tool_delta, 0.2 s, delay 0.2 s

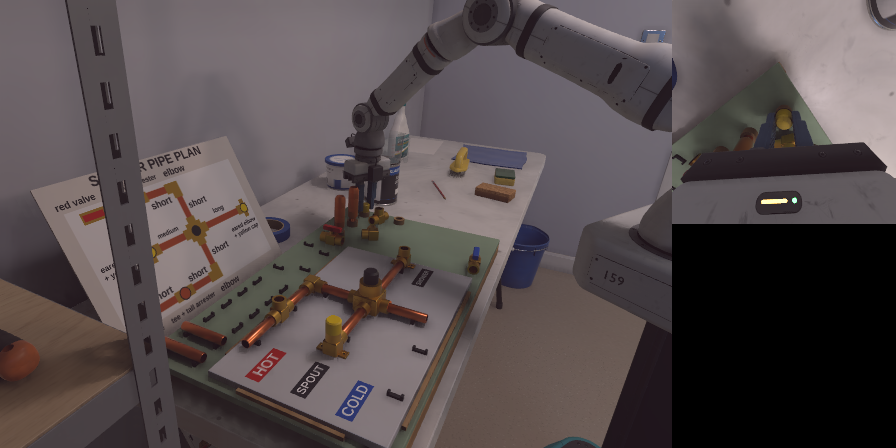R 87 439 1116, 0 100 0, 84 0 54, 23. Base. Camera 509, 1 40 91, 100 -3 0

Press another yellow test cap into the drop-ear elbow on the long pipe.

R479493461500500500477
